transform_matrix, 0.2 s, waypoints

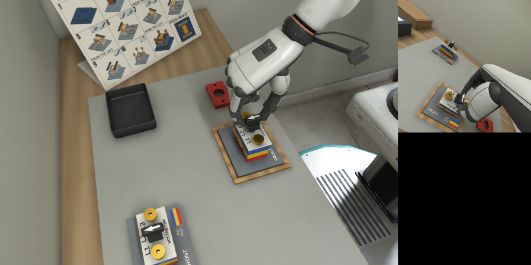R 494 -77 933, 0 0 -100, 100 -1 0, 19, tips 21 37 176, 22 92 178, 9 64 89, -14 60 80, -31 59 72. Camera 712 295 1426, -15 -59 -79, -95 30 -5
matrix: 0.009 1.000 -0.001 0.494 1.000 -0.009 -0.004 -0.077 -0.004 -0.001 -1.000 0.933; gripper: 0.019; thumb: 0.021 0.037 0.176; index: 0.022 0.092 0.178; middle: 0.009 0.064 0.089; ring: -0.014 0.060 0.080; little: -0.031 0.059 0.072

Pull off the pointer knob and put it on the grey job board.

matrix: 0.009 1.000 -0.002 0.494 1.000 -0.009 -0.004 -0.077 -0.004 -0.002 -1.000 0.936; gripper: 0.004; thumb: 0.024 0.066 0.168; index: 0.026 0.062 0.167; ring: -0.015 0.060 0.080; little: -0.030 0.059 0.073
